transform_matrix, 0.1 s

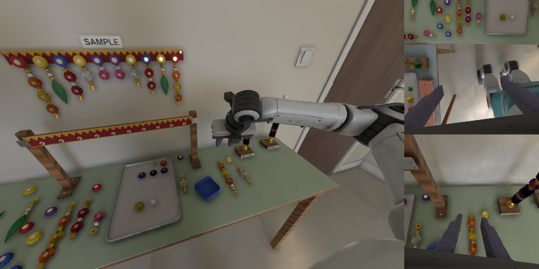R 511 -310 177, 52 -19 -83, -35 -94 0, 41. L 260 267 378, 0 0 -100, 0 -100 0, 128. Head -26 33. Camera 150 -38 511, 75 -36 -55, -43 -90 0
right matrix: 0.779 -0.345 0.524 0.511 -0.286 -0.939 -0.193 -0.310 0.558 0.001 -0.830 0.177; gripper: 0.041
left matrix: 1.000 0.000 0.000 0.260 0.000 -1.000 0.001 0.267 0.000 -0.001 -1.000 0.378; gripper: 0.128
head: -0.446 0.583

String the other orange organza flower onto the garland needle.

right matrix: 0.770 -0.345 0.537 0.527 -0.282 -0.939 -0.199 -0.266 0.573 0.002 -0.820 0.156
left matrix: 1.000 0.002 0.000 0.260 0.002 -1.000 0.000 0.267 0.000 0.000 -1.000 0.378
head: -0.443 0.583
